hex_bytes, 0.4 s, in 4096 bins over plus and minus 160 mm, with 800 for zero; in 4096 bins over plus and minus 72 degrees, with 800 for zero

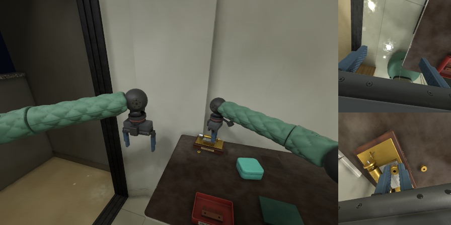R 262 498 762, 0 100 0, -59 0 -81, 17. L -125 395 547, 0 100 0, 96 0 -28, 110. Camera 1329, 0 40 92, 100 0 0

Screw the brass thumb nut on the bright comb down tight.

8058018077FE800347C0E800800800800800800000
